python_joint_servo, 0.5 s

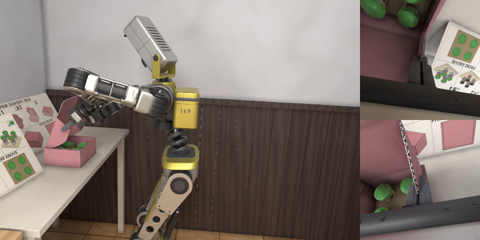R joints 70 47 -92 127 11 -83 92, 493 -156 153, 85 -5 -52, -7 -100 -2, 2. L joints 109 18 -116 114 -130 73 110, 496 34 189, 72 -1 -69, 0 100 -2, 2. Torso joints 414. Base. Camera -85 1388 602, 3 -97 -24, -100 -4 4
right.servo_j([1.222, 0.816, -1.601, 2.220, 0.184, -1.457, 1.611])
right.gripper.move(0.002)
left.servo_j([1.899, 0.317, -2.028, 1.996, -2.274, 1.266, 1.914])
left.gripper.move(0.002)
torso.move(0.414)
base.move(0.000, 0.000, 0.000)

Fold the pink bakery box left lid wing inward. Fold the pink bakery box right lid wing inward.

right.servo_j([1.100, 0.809, -1.710, 2.221, -0.209, -1.486, 1.739])
right.gripper.move(0.000)
left.servo_j([1.838, 0.248, -2.145, 2.110, -2.583, 1.432, 2.180])
left.gripper.move(0.000)
torso.move(0.413)
